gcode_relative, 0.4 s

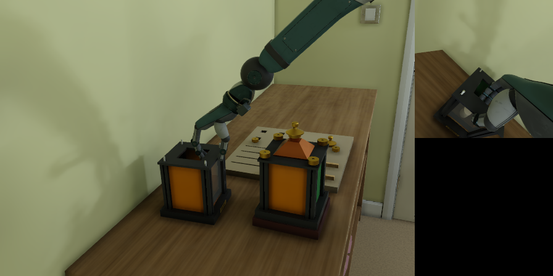R 599 -390 940, 4 4 -100, 74 -67 0, 31, tips 16 23 124, 21 69 125, 4 70 125. Base. Camera 910 433 1353, -32 -87 -38, -93 37 -6

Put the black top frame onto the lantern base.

G91 G1 X0.0 Y0.0 Z0.0 A0.0 B0.0 C0.0 S41.4
M100 (thumb) -1.7 -21.2 3.6
M100 (index) 1.1 17.2 2.2
M100 (middle) -0.2 12.8 2.0
